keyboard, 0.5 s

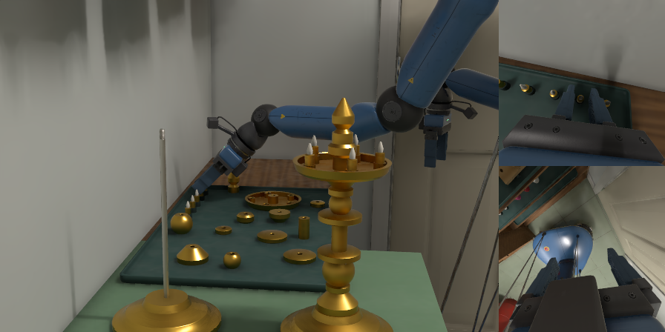R 495 387 1793, 0 100 0, 49 0 87, 94. L -115 408 1589, -70 71 6, 9 0 100, 29. Base. Camera 1230, 0 22 98, 100 0 0

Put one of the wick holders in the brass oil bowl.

L> f2 x29
